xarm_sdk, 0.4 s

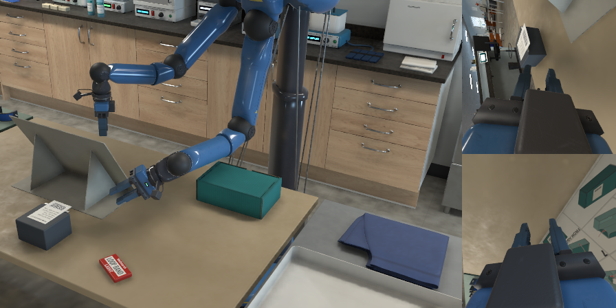R 622 52 166, 3 1 -100, 6 100 1, 38. L 587 455 116, 88 -7 -47, -47 3 -88, 30. Base. Camera 575 1946 1007, -21 -87 -45, -98 21 3
right.set_servo_cartesian([621.8, 52.4, 165.6, 179.3, 1.4, 176.3])
right.set_gripper_position(342)
left.set_servo_cartesian([586.9, 454.7, 116.4, -118.1, -0.2, -94.3])
left.set_gripper_position(271)
base.move(0.0, 0.0, 0.0)

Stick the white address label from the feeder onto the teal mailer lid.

right.set_servo_cartesian([621.9, 52.5, 165.1, 179.3, 1.4, 176.3])
left.set_servo_cartesian([630.1, 440.6, 103.4, -118.1, -0.2, -94.8])
base.move(-0.1, 0.0, 0.0)
